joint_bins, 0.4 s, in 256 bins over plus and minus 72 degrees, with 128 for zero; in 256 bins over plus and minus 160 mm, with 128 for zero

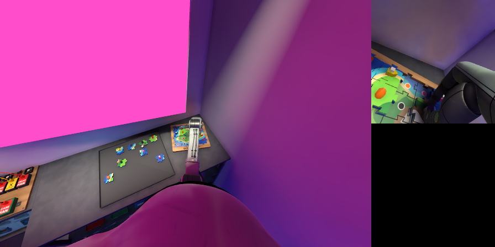R joints -3 21 80 -5 -60 1, 743 32 50, 8 -8 -99, 100 3 7, 1, tips 20 42 148, 22 70 150, 8 54 76, -14 52 67. Torso joints 712. Base. Head 9 50. Camera 107 11 868, 64 10 -76, 15 -99 0

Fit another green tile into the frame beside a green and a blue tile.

128 128 127 128 129 128 0 126 122 130 127 134 130 128 128 128 128 128 128 128 128 128 128 128 128
